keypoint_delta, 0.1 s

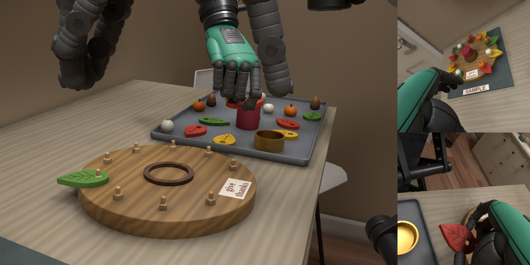R 76 192 694, 1 100 1, 36 0 -93, 22, tips 17 21 107, 17 71 107, 6 45 63, -10 43 56, -22 42 51. L -6 50 261, 0 100 0, 100 0 -7, 96, tips 15 12 123, 21 -106 124, 4 -106 125, -13 -107 122, -28 -104 102. Base. Camera 282, 2 32 95, 100 -6 0

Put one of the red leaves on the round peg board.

R496509448506501485494500513t501511497i502489496m500500500r500500500l501499500 B500500500
